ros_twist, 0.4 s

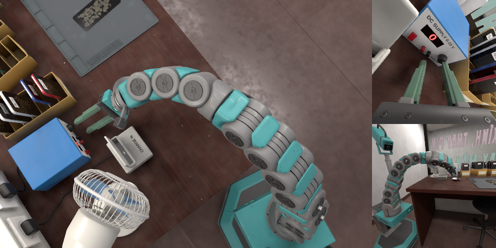R 585 483 793, 6 85 -52, 67 35 65, 32. Camera 295 320 1694, 18 -10 -98, -44 -90 1

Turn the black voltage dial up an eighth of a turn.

twist: {linear: {x: 0.032, y: 0.012, z: 0.002}, angular: {x: 0.04, y: 0.00, z: -0.11}}
gripper: {position: 0.032}
